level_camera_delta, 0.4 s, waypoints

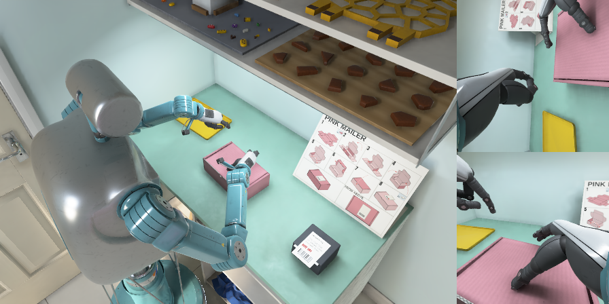R 21 1066 963, -31 73 61, 77 -18 61, 96, tips 16 -12 123, 21 105 124, 4 107 125. L -88 986 1093, -4 87 49, -100 0 -8, 0, tips 33 -78 95, 29 -110 122, 6 -40 64. Base. Camera 1962, -2 73 69, 100 3 0

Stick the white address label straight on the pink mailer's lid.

R514454475500500499500t499505501i500496501m500496500 L500500501t500499499i500500500m500500500 B500500500
